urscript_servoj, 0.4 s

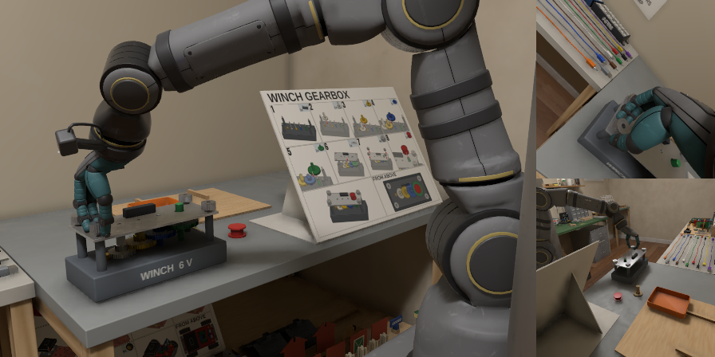R joints -43 10 -1 100 -32 47 59, 446 268 100, -2 0 -100, 100 0 -2, 22, tips 12 22 104, 21 56 105, 5 56 105. Torso joints 387. Base. Camera -160 508 290, 73 -65 -20, -67 -75 -1
servoj([-0.7453, 0.1668, -0.0138, 1.7385, -0.5619, 0.8267, 1.0335])
rq_move(187)
set_thumb([0.012, 0.022, 0.104])
set_index([0.021, 0.056, 0.105])
set_middle([0.005, 0.056, 0.105])
set_torso([0.387])
set_base([0.000, 0.000, 0.0000])

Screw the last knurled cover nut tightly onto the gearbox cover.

servoj([-0.3875, 0.1400, 0.1182, 1.7728, 0.3372, 0.6506, -0.5733])
rq_move(175)
set_thumb([0.012, 0.020, 0.104])
set_index([0.021, 0.058, 0.105])
set_middle([0.005, 0.059, 0.105])
